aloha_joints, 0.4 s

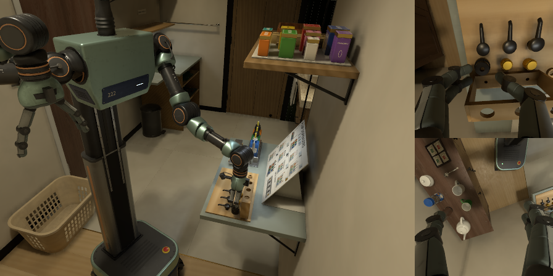R joints 27 100 126 -66 106 127, 331 -396 551, 0 0 -100, 0 100 0, 126, tips 0 -75 146, 12 74 147, -12 74 147. L joints 34 -10 47 -8 -81 -71, 578 139 69, 0 0 -100, -20 98 0, 38, tips 0 28 145, 12 -27 146, -12 -27 146. Torso joints 897. Base. Camera 940 -649 882, -48 72 -51, 82 57 3
[0.594, -0.175, 0.817, -0.144, -1.420, -1.248, 0.30, 0.000, 0.028, 0.145, 0.012, -0.027, 0.146, -0.012, -0.027, 0.146, 0.467, 1.737, 2.201, -1.159, 1.851, 2.220, 1.00, 0.000, -0.075, 0.146, 0.012, 0.074, 0.147, -0.012, 0.074, 0.147, 0.897, 0.000, 0.000, 0.000]

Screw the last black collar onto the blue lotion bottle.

[0.650, -0.167, 0.631, -0.136, -1.291, -1.228, 0.30, 0.000, 0.028, 0.145, 0.012, -0.028, 0.146, -0.012, -0.027, 0.146, 0.467, 1.736, 2.201, -1.160, 1.852, 2.221, 1.00, 0.000, -0.075, 0.146, 0.012, 0.074, 0.147, -0.012, 0.074, 0.147, 0.897, 0.000, 0.000, 0.000]
